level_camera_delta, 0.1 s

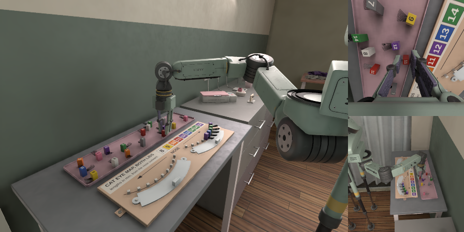R -39 360 734, 0 100 1, 92 0 -40, 24. Base. Camera 391, 0 38 92, 100 -1 0

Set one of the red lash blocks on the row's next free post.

R500500500500500500485 B500500500
